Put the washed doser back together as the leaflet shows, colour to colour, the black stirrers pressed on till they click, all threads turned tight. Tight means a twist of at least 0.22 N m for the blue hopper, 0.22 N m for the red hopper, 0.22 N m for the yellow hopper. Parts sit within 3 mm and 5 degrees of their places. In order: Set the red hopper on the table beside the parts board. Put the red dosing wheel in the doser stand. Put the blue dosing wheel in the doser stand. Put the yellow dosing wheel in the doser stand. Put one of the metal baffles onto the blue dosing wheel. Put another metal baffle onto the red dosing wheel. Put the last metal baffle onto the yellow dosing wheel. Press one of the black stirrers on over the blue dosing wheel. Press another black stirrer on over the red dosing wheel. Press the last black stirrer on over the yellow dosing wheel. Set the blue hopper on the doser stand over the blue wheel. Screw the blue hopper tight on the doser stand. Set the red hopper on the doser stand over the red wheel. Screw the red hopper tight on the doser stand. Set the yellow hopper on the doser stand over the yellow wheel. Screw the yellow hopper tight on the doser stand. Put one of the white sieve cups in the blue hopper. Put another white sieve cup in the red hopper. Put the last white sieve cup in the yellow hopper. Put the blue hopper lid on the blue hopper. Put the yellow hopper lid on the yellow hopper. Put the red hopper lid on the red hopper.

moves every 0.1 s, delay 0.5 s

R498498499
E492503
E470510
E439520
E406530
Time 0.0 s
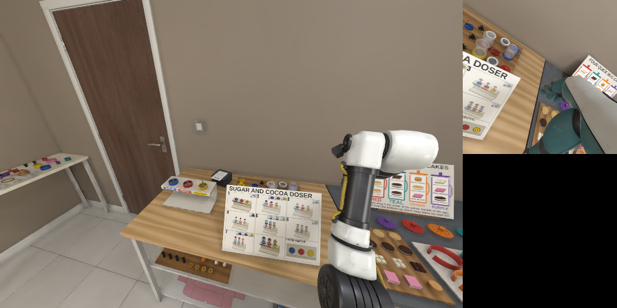C525 R593580350500600500537500593096t515488623i521606624m504606625r487607622l472604602e558594290 E522524

E377539
E356546
E346550
E349549
E363544
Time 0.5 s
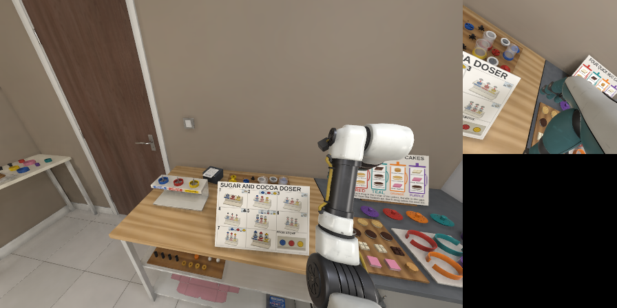C527 R581579358500600500527500596096t515488623i521606624m504606625r487607622l472604602e551593295 E517526

E388536
E420526
hold
hold
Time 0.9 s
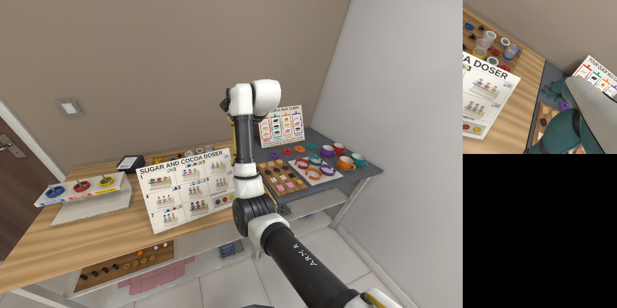C537 R500575381500600500473500596096t515488623i521606624m504606625r487607622l472604602e509589312 E485536

hold
hold
hold
hold
